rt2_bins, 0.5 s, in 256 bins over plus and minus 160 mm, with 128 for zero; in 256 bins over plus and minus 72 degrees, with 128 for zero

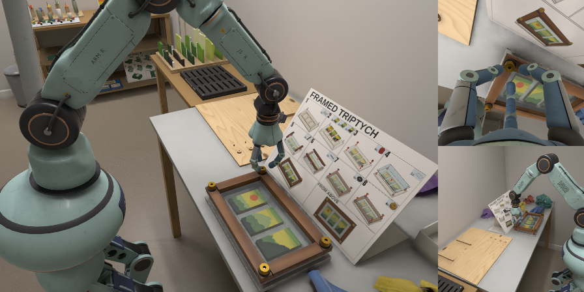R 478 -125 897, 0 0 -100, -9 -100 0, 32, tips 0 -24 147, 21 12 147, -21 12 147. Base. Camera 63 -712 1478, 34 73 -59, 91 -42 -1

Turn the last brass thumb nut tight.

0 93 68 132 128 128 221 194 128 128 128 128 128 128 128 128 128 128 128 128
